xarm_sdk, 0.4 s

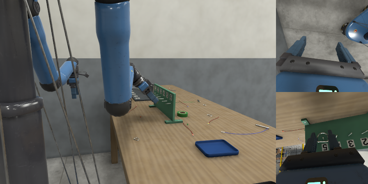R 517 -167 112, 43 -50 -76, 76 65 0, 37. L 508 423 73, 4 -1 -100, -80 -60 -3, 94. Base. Camera -399 -563 363, 86 47 -21, 48 -88 1
right.set_servo_cartesian([516.7, -166.6, 111.6, -179.9, 40.9, 130.9])
right.set_gripper_position(332)
left.set_servo_cartesian([508.1, 423.1, 73.4, -178.2, -1.8, -52.9])
left.set_gripper_position(850)
base.move(0.0, 0.0, 0.0)

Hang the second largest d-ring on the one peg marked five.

right.set_servo_cartesian([529.6, -183.5, 107.4, -179.9, 40.9, 131.0])
right.set_gripper_position(247)
left.set_servo_cartesian([508.1, 423.0, 73.5, -178.2, -1.8, -52.9])
base.move(-0.1, -0.1, 0.0)
